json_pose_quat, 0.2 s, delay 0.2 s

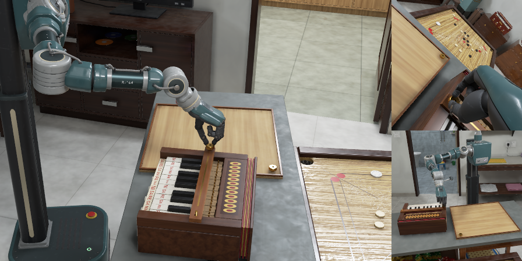R 537 -497 157, 0 -1 -100, 100 -4 0, 1, tips 16 37 123, 16 60 124, 6 45 70, -10 42 62, -21 41 56. Base. Camera 309 -1855 960, 12 86 -49, 99 -12 2
{"arm": {"position": [0.537, -0.497, 0.157], "rotation": [0.004, 0.721, 0.692, -0.001], "gripper": 0.001, "thumb": [0.016, 0.037, 0.123], "index": [0.016, 0.060, 0.124], "middle": [0.006, 0.045, 0.070], "ring": [-0.010, 0.042, 0.062], "little": [-0.021, 0.041, 0.056]}, "base": [0.000, 0.000, 0.000]}

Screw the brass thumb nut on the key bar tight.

{"arm": {"position": [0.538, -0.498, 0.154], "rotation": [0.004, 0.722, 0.692, -0.002], "gripper": 0.013, "thumb": [0.007, 0.029, 0.124], "index": [0.023, 0.067, 0.125], "middle": [0.006, 0.045, 0.069], "little": [-0.022, 0.041, 0.056]}, "base": [0.000, 0.000, -0.001]}
